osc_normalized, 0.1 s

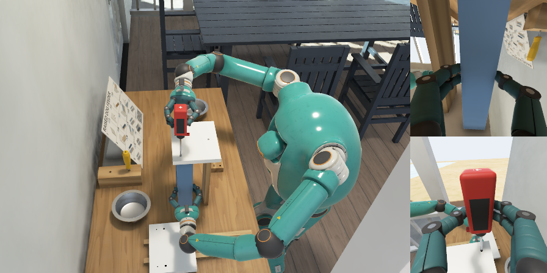R 510 73 521, 14 97 -18, 99 -14 1, 35, tips 0 -25 144, 12 27 147, -12 27 147. L 499 84 172, -3 -100 1, 100 -3 -2, 53, tips 0 35 145, 12 -35 146, -12 -36 146. Base. Camera 576 954 1283, -12 -72 -68, -99 13 4

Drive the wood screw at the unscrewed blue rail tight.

[-0.006, -0.003, -0.019, 0.000, 0.000, 0.000, 0.68, 0.000, 0.000, 0.000, 0.000, 0.000, 0.000, 0.000, 0.000, 0.000, 0.000, 0.000, 0.000, 0.000, 0.000, 0.000, 0.40, 0.000, 0.000, 0.000, 0.000, 0.000, 0.000, 0.000, 0.000, 0.000, 0.000, 0.000, 0.000]
